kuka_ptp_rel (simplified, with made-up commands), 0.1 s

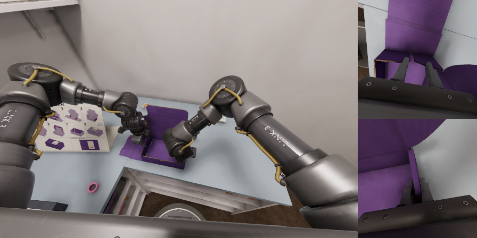R joints 90 -16 -129 105 -72 -30 40, 447 -20 33, 46 -10 -88, -12 -99 5, 16. L joints 95 29 -120 114 -61 -14 74, 475 210 79, 13 -3 -99, 98 -14 13, 40. Torso joints 767. Base. Head 3 48. Camera 125 5 662, 67 3 -74, 5 -100 0

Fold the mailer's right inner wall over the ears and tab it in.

R: PTP_REL {A1 -0.03, A2 0.74, A3 0.13, A4 0.74, A5 0.79, A6 -1.26, A7 0.25}
R: GRIP(8.8)
L: PTP_REL {A1 -0.04, A2 0.06, A3 -0.02, A4 0.04, A5 0.04, A6 -0.06, A7 -0.04}
L: GRIP(42.2)
